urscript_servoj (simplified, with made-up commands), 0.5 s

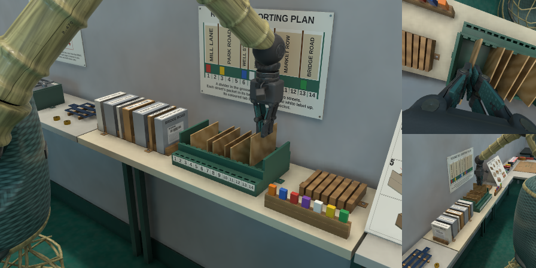R joints 141 0 16 91 -13 -52 -10, 796 -83 153, -2 -1 -100, -52 86 0, 3. Torso joints 509. Base. Camera 295 -976 585, 30 87 -40, 94 -33 -3
servoj([2.4561, -0.0022, 0.2762, 1.5949, -0.2321, -0.9114, -0.1781])
rq_move(248)
set_torso([0.509])
set_base([0.000, 0.000, 0.0000])

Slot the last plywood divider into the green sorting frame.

servoj([2.4200, -0.0039, 0.2655, 1.6350, -0.2397, -0.8140, -0.1733])
rq_move(255)
set_base([0.000, 0.000, 0.0001])
